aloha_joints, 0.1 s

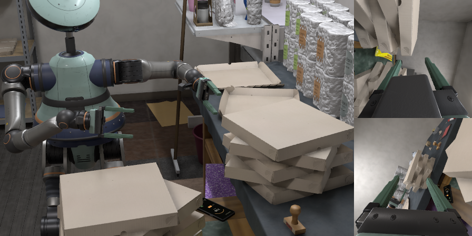R joints 53 1 -47 88 -111 35 50, 502 205 221, 29 96 -2, 30 -12 -95, 76. L joints 109 137 -100 134 52 -21 128, 361 531 217, 97 22 -12, 9 17 98, 66. Torso joints 212. Camera 2247 164 979, -91 11 -39, 13 99 -3
[1.897, 2.383, -1.745, 2.335, 0.915, -0.373, 2.235, 0.82, 0.920, 0.009, -0.819, 1.538, -1.946, 0.618, 0.869, 0.95, 0.212]

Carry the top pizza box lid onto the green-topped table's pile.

[2.037, 2.393, -1.908, 2.309, 0.720, -0.353, 2.228, 0.82, 0.881, -0.087, -0.811, 1.434, -2.041, 0.553, 0.980, 0.95, 0.212]
